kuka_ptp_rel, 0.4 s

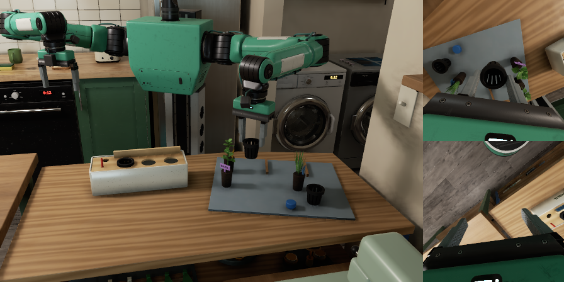R joints 108 49 -92 111 -75 97 -118, 525 -225 271, 0 0 -100, 0 100 0, 110. L joints 107 63 -105 90 -83 90 9, 607 460 193, 0 1 -100, -28 -96 -1, 52. Torso joints 647. Base. Camera 1609 607 643, -88 -24 -41, -27 96 2

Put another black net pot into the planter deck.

R: PTP_REL {A1 -0.05, A2 0.03, A3 -0.03, A4 0.07, A5 -0.06, A6 -0.07, A7 0.03}
L: PTP_REL {A1 0.10, A2 -7.22, A3 0.74, A4 3.87, A5 2.23, A6 -1.07, A7 13.58}
L: GRIP(50.5)
SET_torso({t1 0.8})
